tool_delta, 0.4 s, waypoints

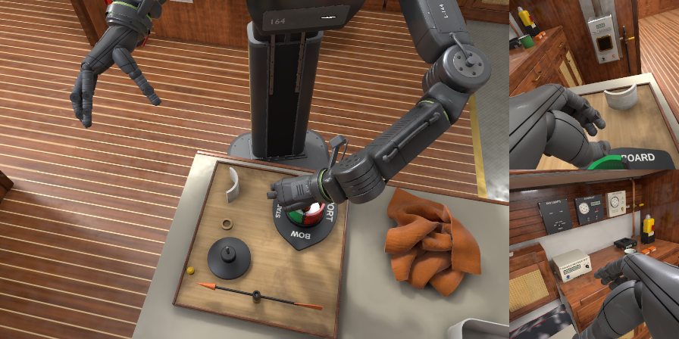R -196 430 375, 29 63 -71, -89 -10 -45, 81, tips 13 -10 103, 18 89 104, 3 90 105, -11 90 102, -24 88 86. L 55 732 406, -11 92 38, 98 3 19, 14, tips 13 -26 104, 20 -52 106, 6 -52 105, -8 -35 50, -18 -33 45. Base. Camera 842, -1 85 53, 100 1 0

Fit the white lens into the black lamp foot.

R500501500 L552430507498501495504t500502500i501497499m500498500r500501504l501501504
